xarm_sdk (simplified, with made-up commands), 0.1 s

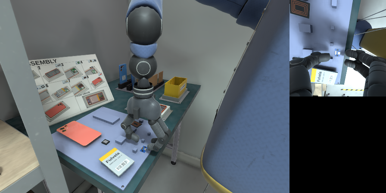R 359 131 27, -2 0 -100, -96 -27 2, 39, tips 0 -32 159, 15 30 160, -15 30 160. Camera 96 413 366, 63 -67 -39, -73 -68 1
arm.set_servo_cartesian([359.1, 130.5, 27.1, 178.6, 0.3, -74.3])
arm.set_gripper_position(218)
arm.move_thumb(0.0, -31.7, 158.9)
arm.move_index(15.2, 29.7, 160.3)
arm.move_middle(-15.2, 30.0, 160.2)

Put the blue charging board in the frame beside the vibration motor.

arm.set_servo_cartesian([359.5, 130.4, 24.4, 178.6, 0.3, -74.3])
arm.set_gripper_position(174)
arm.move_thumb(0.0, -23.7, 158.9)
arm.move_index(15.2, 24.7, 160.3)
arm.move_middle(-15.2, 25.0, 160.2)
